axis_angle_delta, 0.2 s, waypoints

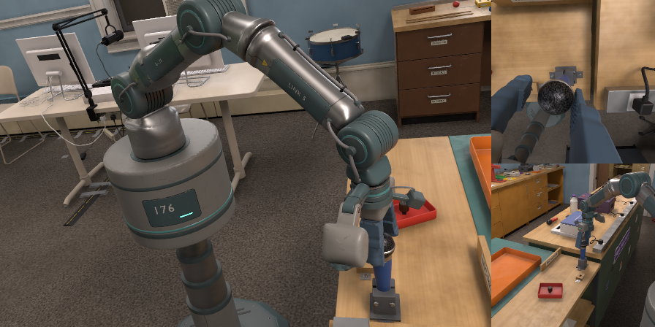R 594 408 159, 0 0 -100, 76 -65 -1, 66. Camera 1228 185 751, -88 3 -47, 14 97 -19

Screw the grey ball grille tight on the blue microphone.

position: 0.6 0.4 -0.1; rotation: -0.01 0.01 1.00 13.0
